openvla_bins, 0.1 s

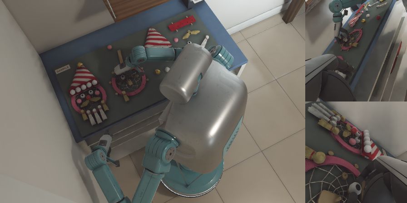R -165 -133 1724, 2 39 92, -99 11 -3, 8, tips 18 30 107, 18 63 108, 6 44 65. L -207 220 1484, 2 39 92, -5 92 -39, 96, tips 15 12 123, 21 -106 124, 4 -106 125. Base. Camera 1553, -2 -39 -92

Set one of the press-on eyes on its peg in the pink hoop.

128 129 130 128 128 128 13 128 128 128 128 128 128 128 128 128 128 128 128 128 128 128 255 128 128 128 128 128 128 128 128 128 128 128 128
